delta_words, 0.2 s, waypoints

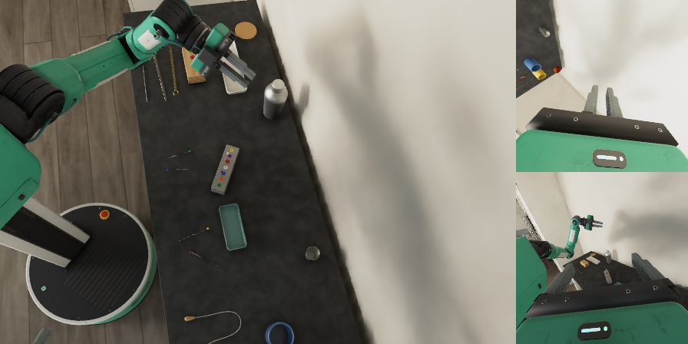R -226 687 -44, 43 7 90, 90 1 -43, 110. L 43 719 526, 82 33 -47, 50 -81 30, 16. Camera 2152, 9 92 38, 100 -10 0

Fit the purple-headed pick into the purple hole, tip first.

R right 0 tipaway 0 L left 11 down 35 near 2 tipaway 9 cw 3 tipright 1
